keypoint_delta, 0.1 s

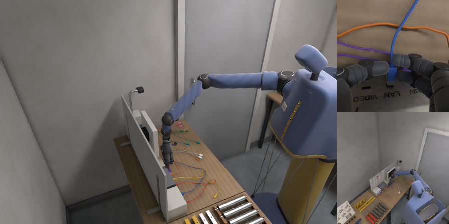R -45 1354 1312, 1 97 -24, 40 -22 -89, 6, tips 0 -18 158, 15 7 160, -15 15 160. Base. Camera 1389, -2 56 83, 100 3 0

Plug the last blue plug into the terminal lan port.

R494502499503499494498502505t500517490i500487492m500486492 B500500500
